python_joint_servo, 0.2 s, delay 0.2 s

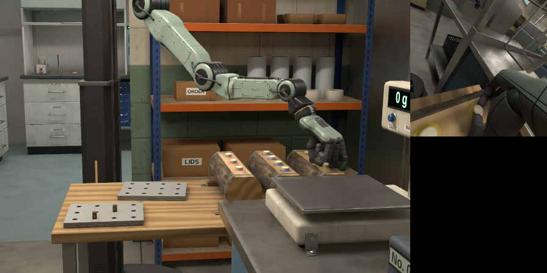R joints 43 46 47 -1 -56 1, 659 -526 912, -1 0 -100, 72 -70 -1, 7, tips 22 36 129, 24 72 130, 8 54 78, -13 50 70. Torso joints 706. Base. Camera 294 -2102 1302, 0 98 -18, 100 0 1
arm.servo_j([0.759, 0.799, 0.820, -0.014, -0.979, 0.018])
arm.gripper.move(0.007)
arm.move_thumb(0.022, 0.036, 0.129)
arm.move_index(0.024, 0.072, 0.130)
arm.move_middle(0.008, 0.054, 0.078)
arm.move_ring(-0.013, 0.050, 0.070)
torso.move(0.706)
base.move(0.000, 0.000, 0.000)

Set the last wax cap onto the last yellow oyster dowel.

arm.servo_j([0.759, 0.800, 0.815, -0.014, -0.975, 0.018])
arm.gripper.move(0.005)
arm.move_thumb(0.023, 0.038, 0.128)
arm.move_index(0.024, 0.071, 0.130)
arm.move_ring(-0.013, 0.051, 0.070)
